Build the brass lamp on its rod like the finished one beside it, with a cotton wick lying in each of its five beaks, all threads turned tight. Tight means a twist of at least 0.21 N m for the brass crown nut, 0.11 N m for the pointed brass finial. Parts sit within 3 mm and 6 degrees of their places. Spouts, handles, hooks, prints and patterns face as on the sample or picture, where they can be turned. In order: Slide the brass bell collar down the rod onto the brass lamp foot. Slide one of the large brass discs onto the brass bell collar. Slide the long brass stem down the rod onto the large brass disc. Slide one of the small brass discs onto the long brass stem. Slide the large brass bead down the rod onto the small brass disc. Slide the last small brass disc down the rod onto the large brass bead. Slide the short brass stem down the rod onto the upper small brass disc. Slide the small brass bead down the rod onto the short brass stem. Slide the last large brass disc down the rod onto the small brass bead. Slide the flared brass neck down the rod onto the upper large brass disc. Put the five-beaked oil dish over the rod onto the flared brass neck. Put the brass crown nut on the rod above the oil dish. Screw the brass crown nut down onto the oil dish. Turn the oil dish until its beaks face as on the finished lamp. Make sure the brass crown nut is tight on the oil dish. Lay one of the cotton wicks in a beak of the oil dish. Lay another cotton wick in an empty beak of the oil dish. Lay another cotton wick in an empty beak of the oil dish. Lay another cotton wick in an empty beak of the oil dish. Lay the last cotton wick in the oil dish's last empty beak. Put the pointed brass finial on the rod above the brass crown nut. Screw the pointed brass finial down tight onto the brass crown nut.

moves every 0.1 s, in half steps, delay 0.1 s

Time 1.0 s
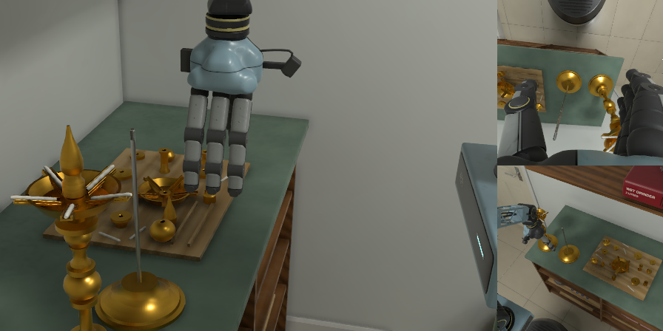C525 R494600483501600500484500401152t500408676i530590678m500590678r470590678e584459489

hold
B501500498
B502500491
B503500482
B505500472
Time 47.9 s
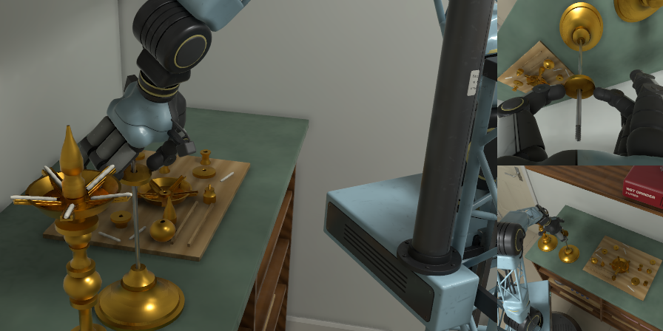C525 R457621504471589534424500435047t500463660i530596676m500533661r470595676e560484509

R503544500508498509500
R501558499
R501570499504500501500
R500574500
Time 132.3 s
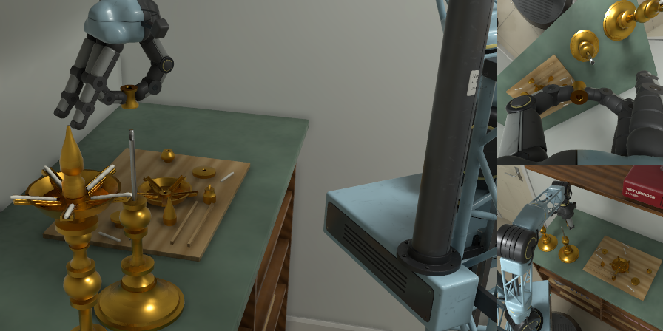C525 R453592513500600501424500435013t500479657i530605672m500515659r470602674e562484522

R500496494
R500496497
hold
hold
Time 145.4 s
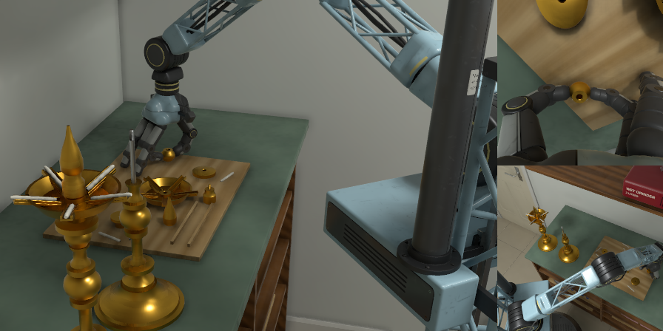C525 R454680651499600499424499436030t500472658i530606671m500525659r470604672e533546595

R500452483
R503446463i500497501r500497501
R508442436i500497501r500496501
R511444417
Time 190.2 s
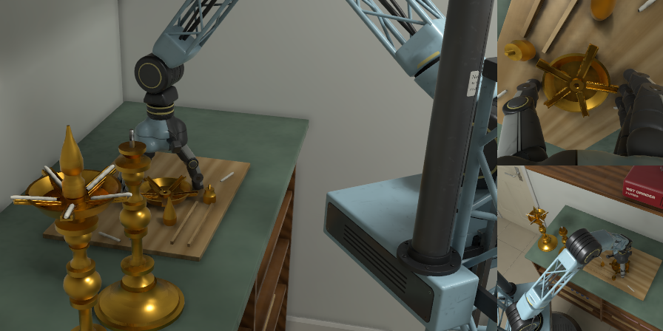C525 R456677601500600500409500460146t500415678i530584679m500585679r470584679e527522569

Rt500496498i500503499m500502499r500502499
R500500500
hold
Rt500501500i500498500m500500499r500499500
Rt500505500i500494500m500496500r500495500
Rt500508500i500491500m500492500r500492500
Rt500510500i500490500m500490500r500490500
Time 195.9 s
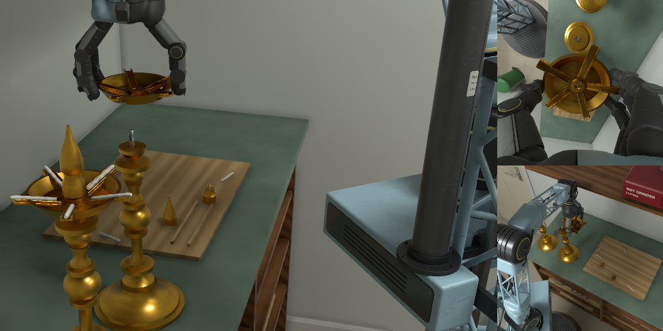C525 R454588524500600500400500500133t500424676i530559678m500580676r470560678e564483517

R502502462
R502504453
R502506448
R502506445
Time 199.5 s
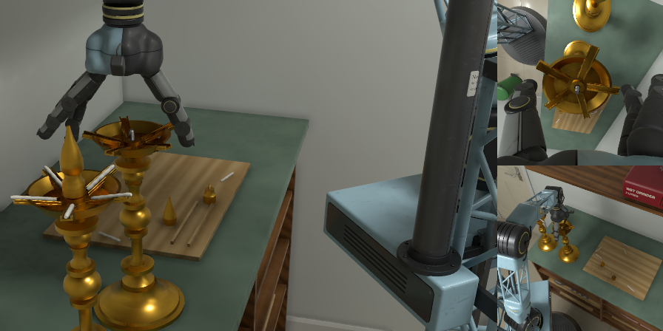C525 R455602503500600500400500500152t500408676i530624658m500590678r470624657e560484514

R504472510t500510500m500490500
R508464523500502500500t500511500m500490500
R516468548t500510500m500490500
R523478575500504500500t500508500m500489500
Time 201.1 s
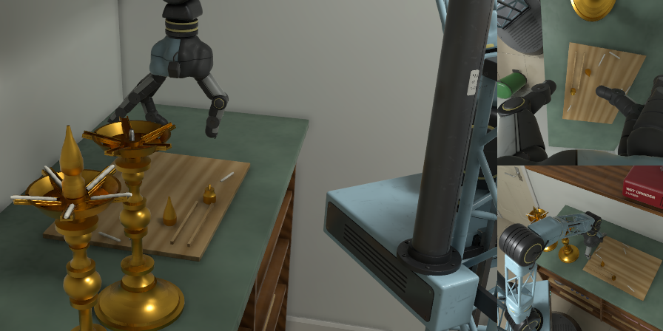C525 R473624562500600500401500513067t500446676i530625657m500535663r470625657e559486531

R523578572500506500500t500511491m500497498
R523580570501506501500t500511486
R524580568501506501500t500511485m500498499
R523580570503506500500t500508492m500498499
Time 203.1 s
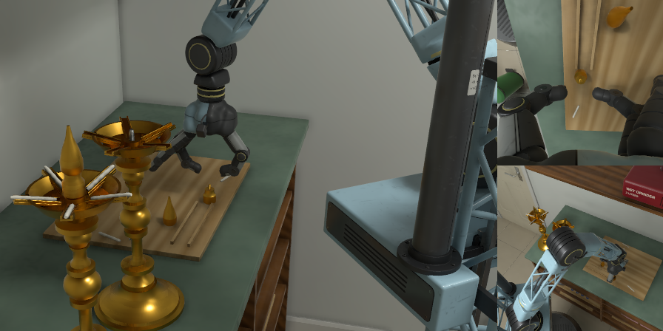C525 R484665597500600500402500522041t500466658i530625657m500531660r470625657e542503557

R499552499
R500554500
R500550500
R500538500
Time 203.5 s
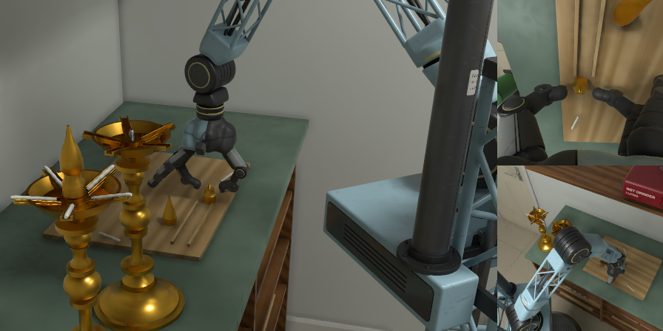C525 R484677596501600500403501522041t500466658i530625657m500531660r470625657e535510562

R500526500
R503514500
R503508500
R500504500
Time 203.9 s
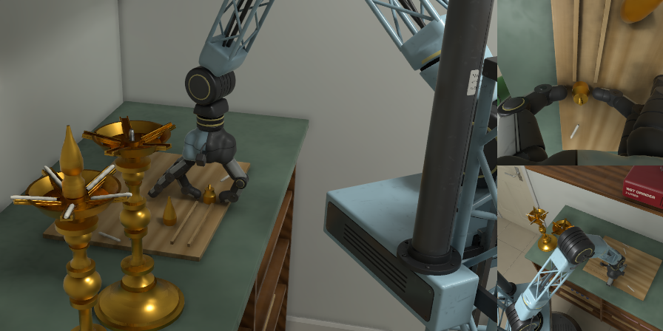C525 R484681597500600500402500522041t500466658i530625657m500531660r470624657e534513563

hold
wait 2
Rt500505500m500497500
Rt500507500m500495500
hold
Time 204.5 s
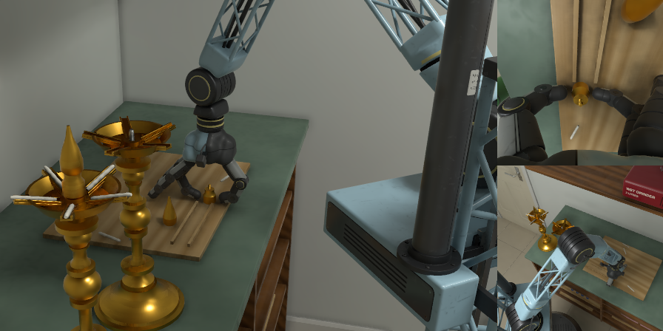C525 R484681596500600500402500522038t500468658i530625657m500530660r470624657e533513564

Rm500495500
Rt500502500m500495500
Rt500502500m500495500
Rt500503500m500501500
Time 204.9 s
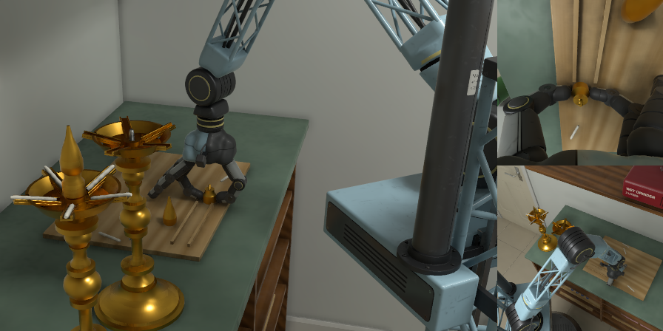C525 R484681596500600500402500522028t500473658i530625657m500524660r470624657e533513564

Rt500500499m500497499
Rt500506496i500494505m500488494r500495505
Rt500510494i500493506m500479490r500493506
Rt500512494i500493506m500479489r500493506
Rt500513494i500492506m500478489r500492506
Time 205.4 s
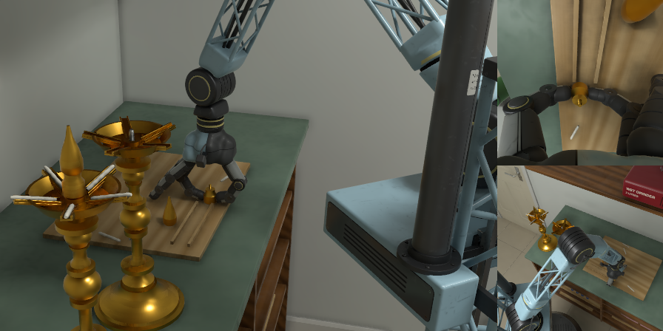C525 R484681596500600500402500522024t500474657i530621660m500521659r470621660e533513564

Ri500492506r500492506
Rt500513494i500492506r500492506
Ri500492505r500492505
R500498500i500492505r500492505
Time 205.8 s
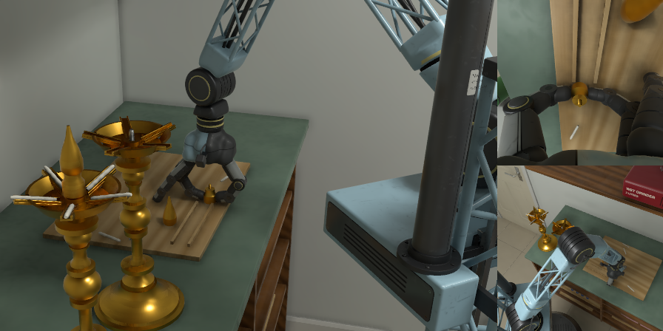C525 R483681597500600500402500522023t500475657i530612667m500521659r470613667e534513564

R500494500i500492505r500492505
R503486500i500492505r500492505
R503474500i500492505r500492505
R499456496500498500500i500493504
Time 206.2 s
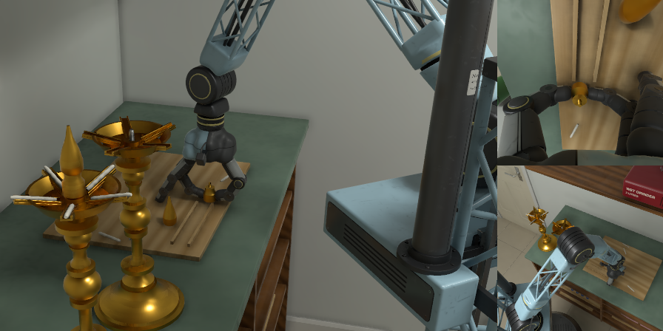C525 R484680597500600500402500522023t500475657i530605671m500521659r470605671e534512563

R496438487500494500500
R492422477500490500500
R486410463500484497500
R484404455500480497500
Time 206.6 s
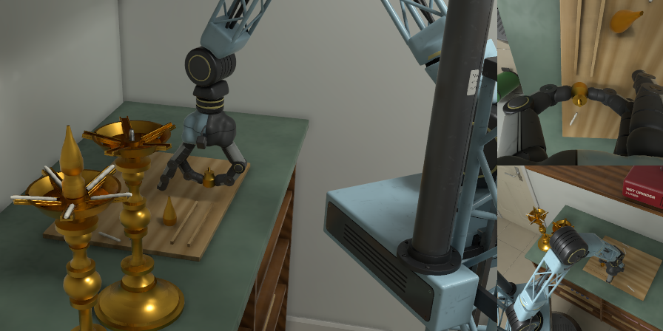C525 R483668594499600500402499518023t500475657i530599675m500521659r470600674e541505558

R484402449499478499500
R485402450500478500500
R484402452500476500500
R481404449499476499500
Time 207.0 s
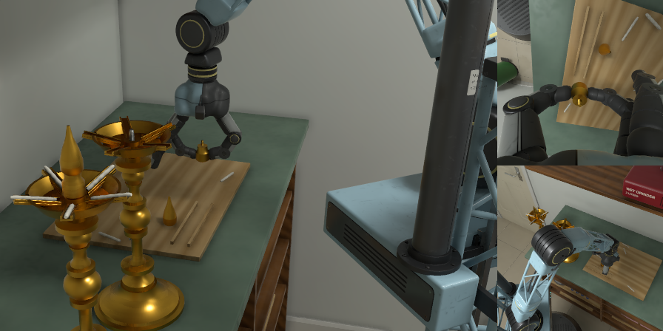C525 R479645583500600501400500500023t500475657i530599675m500521659r470600675e553492544

R481404449499478499500
R480406447497478500500
R478406443497478500500
R478410440499478499500
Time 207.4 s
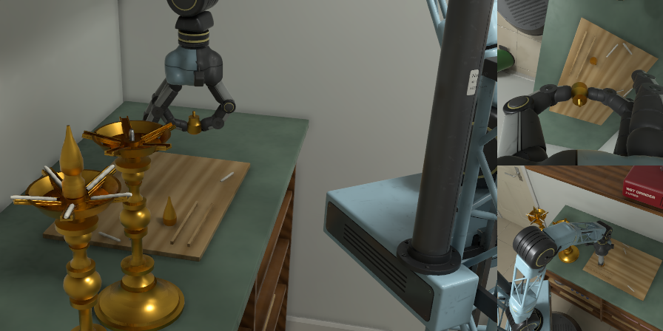C525 R476627573500600501401500485023t500475657i530599675m500521659r470600675e560487537

R478412437499478499500
R477414436500478500500
R474418433500478500500
R471426425499476499500
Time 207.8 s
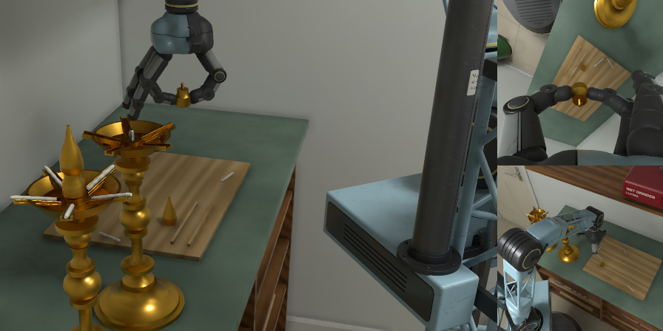C525 R471606558500600501405500467023t500475657i530599675m500521659r470600675e569482526

R470436418499476499500
R469450410499476499500
R467464403500476500500
R463478402499476501500
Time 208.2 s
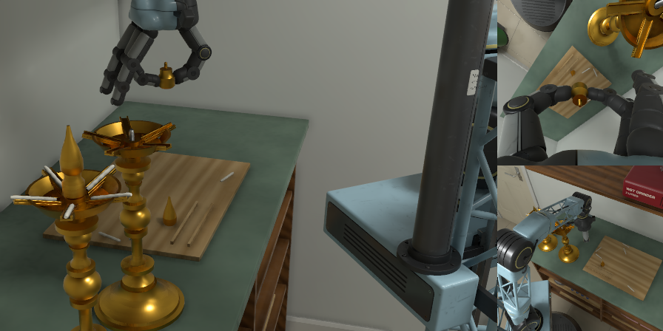C525 R465594543500600501412501453023t500475657i530599675m500521659r470600675e570481522

R466490405497478500500
R470498415499482499500
R474504425500484500500
R480504439499486501500
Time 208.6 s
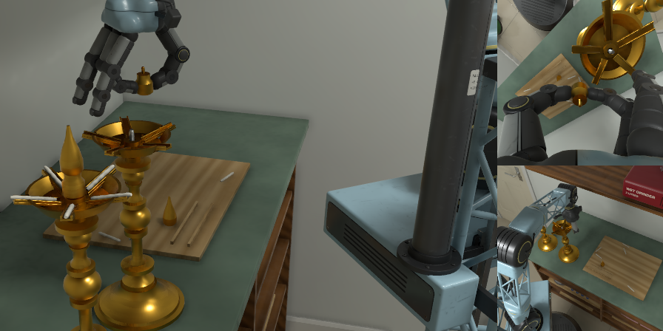C525 R458592523501600500420501439023t500475657i530599675m500521659r470600675e566482520

R484500452499488501500
R488500467
R493500479499496501500
R497500489
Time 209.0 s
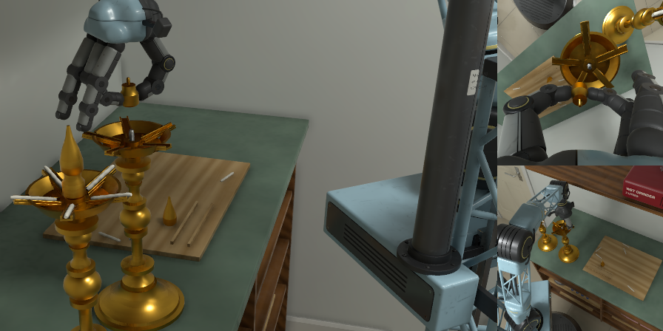C525 R454592511500600500426500433023t500475657i530599675m500521659r470600675e562483519

hold
hold
R499498499
hold
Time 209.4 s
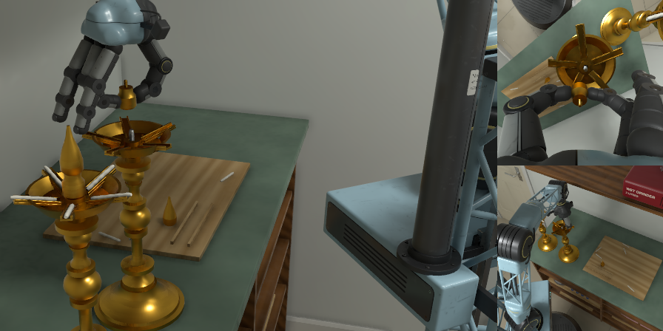C525 R454593510500600500426500432023t500475657i530599675m500521659r470600675e562483519

hold
hold
R504504493
R509508483
R510510473501498499500
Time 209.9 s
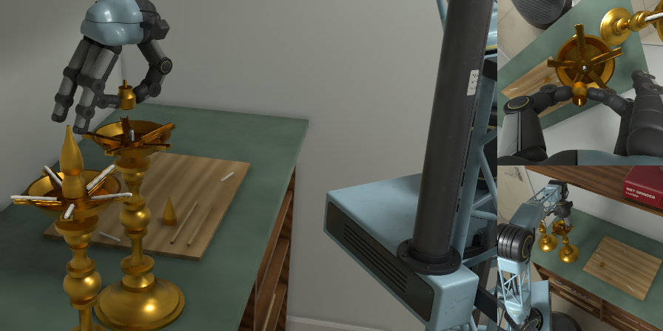C525 R454593510500600500426500432023t500475657i530599675m500521659r470600675e562483519

R509512469
R507514476500500500500
R506514486
R503512494
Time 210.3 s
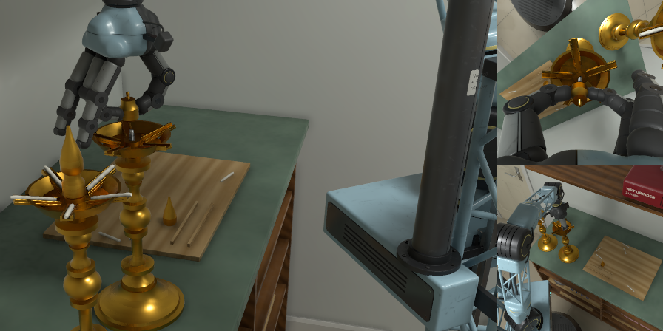C525 R456596504500600500427500432023t500475657i530599675m500521659r470600675e562483518

R501512499
R500514500e494502494
R500514500
R501512499
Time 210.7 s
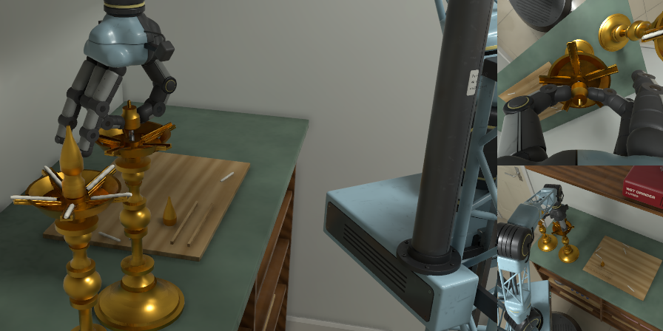C525 R456599503500600500427500432023t500475657i530599675m500521659r470600675e561484517

R501512501
R500514500
R499510499
R501506499
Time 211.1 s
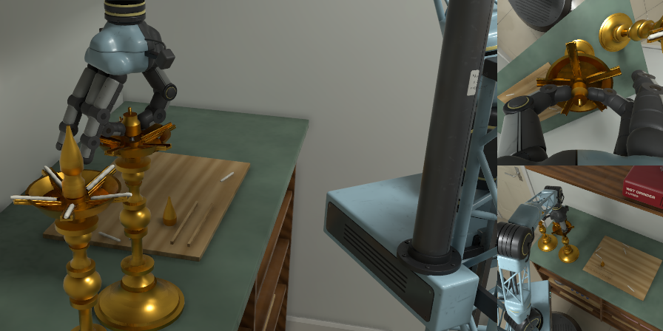C525 R456602503500600500427500432023t500475657i530599675m500521659r470600675e560484517

hold
hold
R499502499500512500500
R499502499500526500500
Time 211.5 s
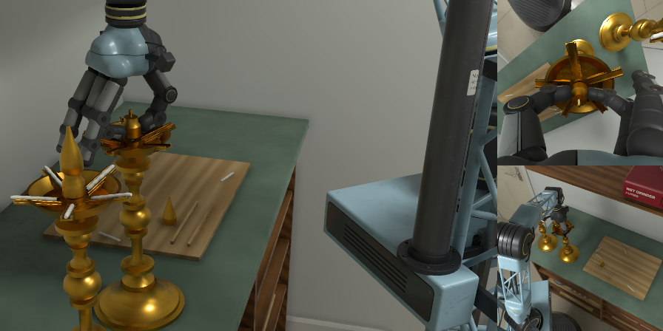C525 R456602503500600500426500433023t500475657i530599675m500521659r470600675e560484517

R500500497500546500500
R500500497500562500500
R500500497500576500500
R500500497499584499500
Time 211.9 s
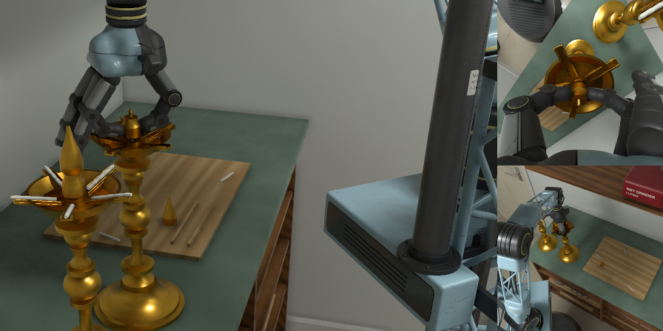C525 R456602504499600500407499464023t500475657i530599675m500521659r470600675e560484516

R500500497499586499500
R500500497501588499500
R500500497501588499500
R500500497500588500500
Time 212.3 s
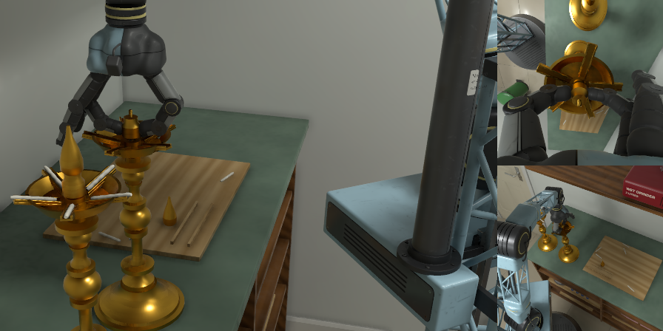C525 R456602504500600500403500526023t500475657i530599675m500521659r470600675e560484513

R500500497500586500500
R499500496500586500500
R499500496500588500500
R500500494500588500500
